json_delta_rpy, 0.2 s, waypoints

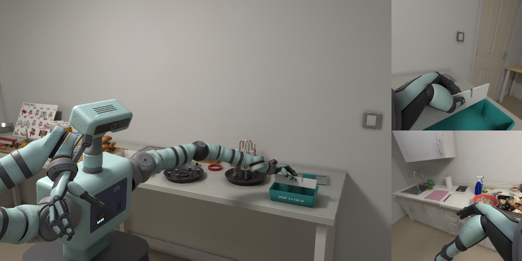R 364 -363 1285, 74 10 -67, 3 -99 -12, 81, tips 13 -10 103, 18 89 104, 3 90 105. L 585 757 983, 79 -4 -61, -17 -97 -15, 0, tips 15 -36 102, 18 -49 104, 4 -46 101. Base. Camera 861 -848 1633, -43 87 -25, 90 44 -2

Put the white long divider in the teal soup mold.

{"right": {"position": {"x": 0.0, "y": -0.2, "z": -0.1}}, "left": {"position": {"x": 0.1, "y": -1.3, "z": -2.0}, "thumb": {"thumb_x": 0.7, "thumb_y": -13.9, "thumb_z": -6.6}, "index": {"index_x": -0.1, "index_y": 7.6, "index_z": -3.0}, "middle": {"middle_x": 0.1, "middle_y": 6.0, "middle_z": -3.4}}, "base": {"forward": 0.0, "left": -0.2, "turn_left": 0.0}}
